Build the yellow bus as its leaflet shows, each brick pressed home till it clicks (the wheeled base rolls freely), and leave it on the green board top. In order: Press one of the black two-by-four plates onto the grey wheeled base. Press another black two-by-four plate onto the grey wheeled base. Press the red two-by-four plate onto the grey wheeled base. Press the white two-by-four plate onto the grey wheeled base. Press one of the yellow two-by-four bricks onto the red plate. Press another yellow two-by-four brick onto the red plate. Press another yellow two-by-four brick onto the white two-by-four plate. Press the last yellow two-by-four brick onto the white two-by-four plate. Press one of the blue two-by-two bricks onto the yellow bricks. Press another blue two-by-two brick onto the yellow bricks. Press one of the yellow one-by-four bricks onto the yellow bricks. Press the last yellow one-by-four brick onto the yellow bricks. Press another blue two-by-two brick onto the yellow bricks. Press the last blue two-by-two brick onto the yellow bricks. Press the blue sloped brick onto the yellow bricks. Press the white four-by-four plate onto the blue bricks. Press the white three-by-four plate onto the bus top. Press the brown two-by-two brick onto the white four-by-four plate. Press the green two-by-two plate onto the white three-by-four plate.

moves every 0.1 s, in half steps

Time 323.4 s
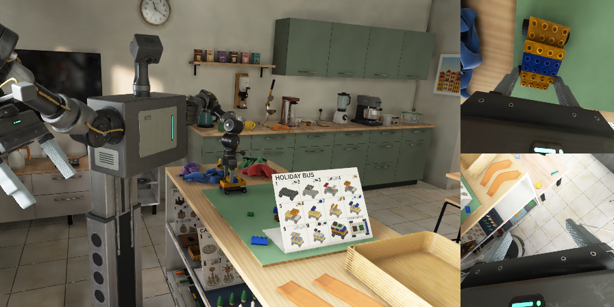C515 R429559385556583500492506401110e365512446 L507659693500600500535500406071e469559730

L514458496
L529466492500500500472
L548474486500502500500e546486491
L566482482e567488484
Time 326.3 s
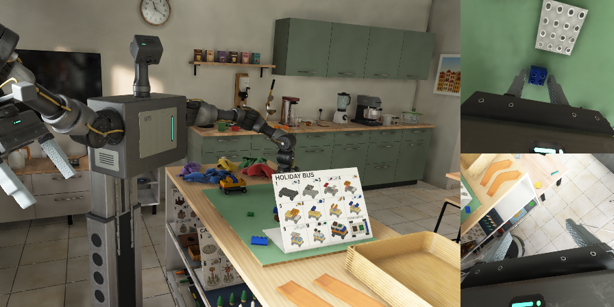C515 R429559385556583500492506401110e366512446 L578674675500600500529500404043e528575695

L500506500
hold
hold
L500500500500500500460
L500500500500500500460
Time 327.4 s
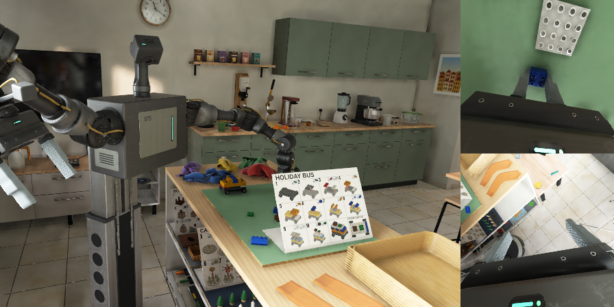C515 R429559385556583500492506401110e366512446 L578675675500600500529500404030e528576695

L487472499
L473444498
L455428497500498500500
L439430495
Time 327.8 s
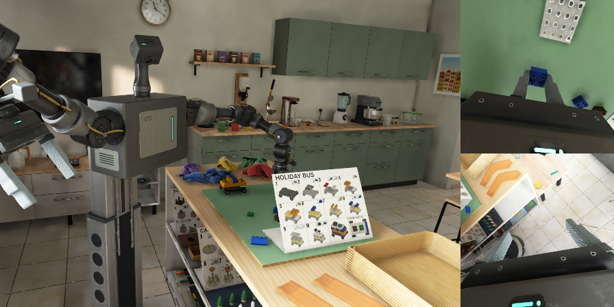C515 R429559385556583500492506401110e366512446 L571664674501600500530500404030e524571700

L421438494
L408450494499498503500
L397462494
L394474497499498503500
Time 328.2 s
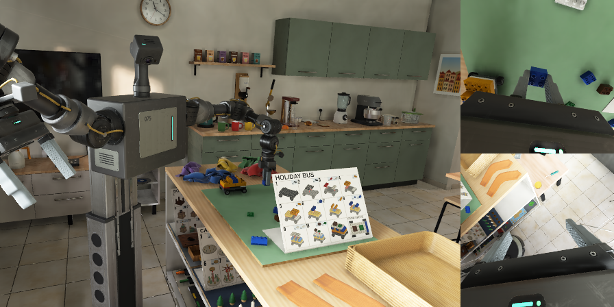C515 R429559385556583500492506401110e366512446 L553654673501600500531500405030e513566711

L389486506
L388496513499496503500
L388502524
L390502532
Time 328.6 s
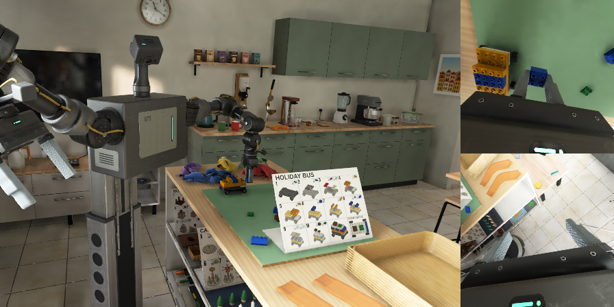C515 R429559385556583500492506401110e366512446 L530653676500600500532500405030e499562720

L394500541500498500500
L395500545e403472537
L409500541500498500500
L424500535498498501500
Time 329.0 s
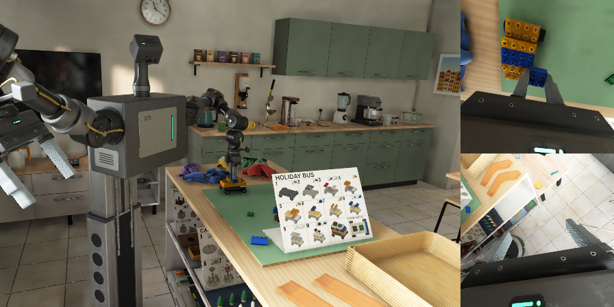C515 R429559385556583500492506401110e366512446 L512653684501600500534500406030e481556727

L444500526
L460500519
L479500511
L493500503501498502500
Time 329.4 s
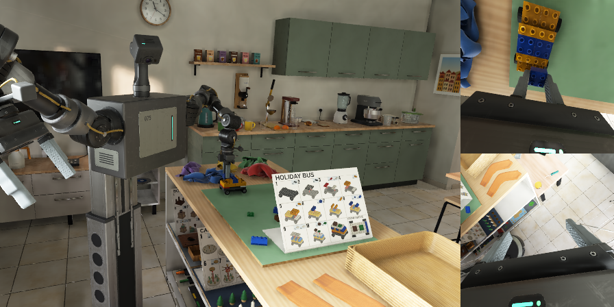C515 R429559385556583500492506401110e366512446 L503653688500600500534500406030e471553729

hold
hold
hold
L500506500
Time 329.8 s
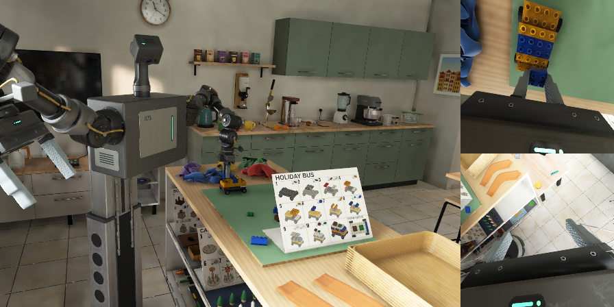C515 R429559385556583500492506401110e366512446 L503653688500600500535500406030e471553729

L500512500
L500520500
L503524501
L503522501e504514500
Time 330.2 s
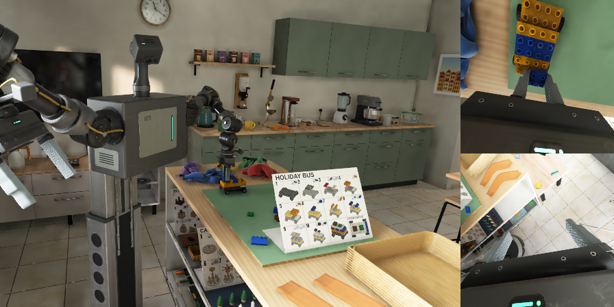C515 R429559385556583500492506401110e366512446 L503657688499600500535500406030e473554729

L503514501e501508502
L501510502e500508500
L500506500e503498501
L500506500e502506499
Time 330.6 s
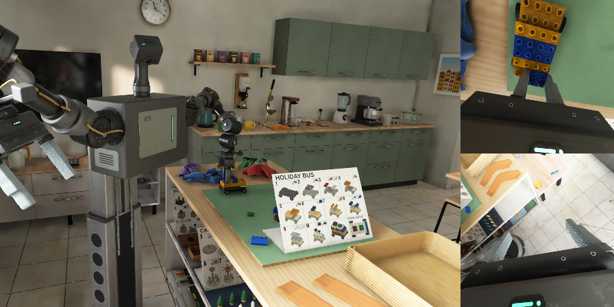C515 R429559385556583500492506401110e366512446 L504659688500600500535500406030e474556729

L502504499e506498499
L500510500e504504500
Re499498498 L500512500
L500518500e506506499
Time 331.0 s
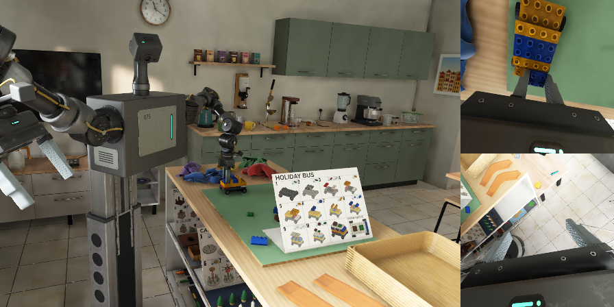C515 R429559385556583500492506401110e365511445 L504659688500600500535500406030e474556729

L501522502
hold
hold
L503516503
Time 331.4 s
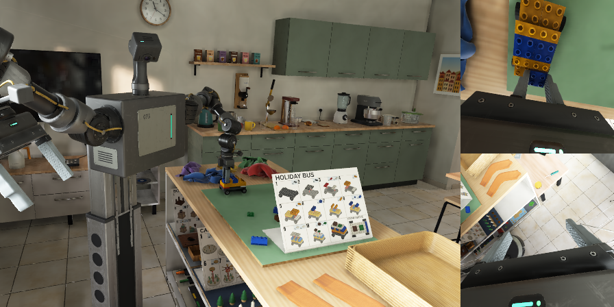C515 R429560384556583500492506401110e365512445 L503659688500600500535500406030e474556729

L503510503
hold
hold
hold
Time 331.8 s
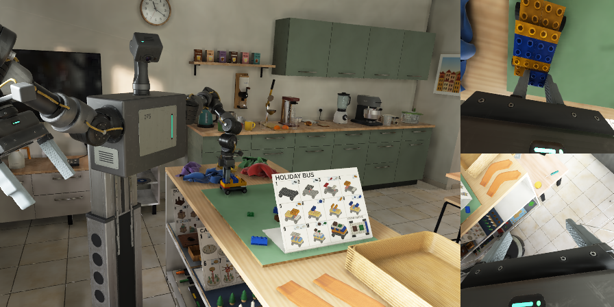C515 R429559385556583500492506401110e365512445 L504659688500600500535500406030e474556729

L500504500
L503498501
L503494501
L500490500
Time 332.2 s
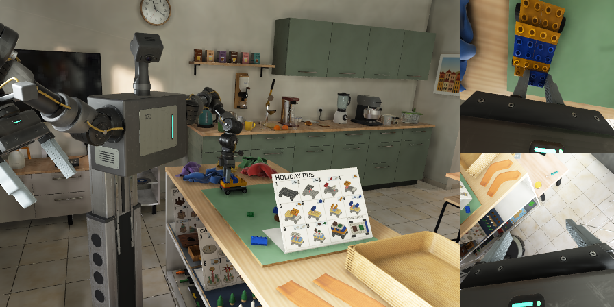C515 R430559385555583500492506401110e365511445 L504659688500600500535500406030e474555729

hold
hold
hold
hold
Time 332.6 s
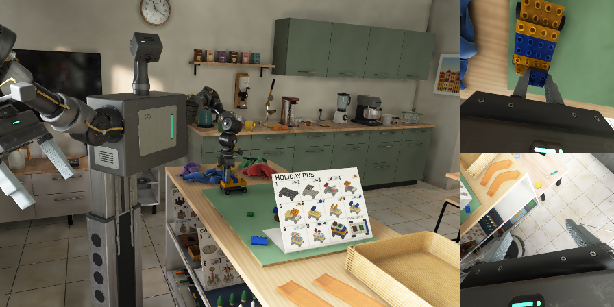C515 R429559385556583500492506401110e365511445 L504658688500600500535500406030e473555729

hold
hold
L503502501
L504504500
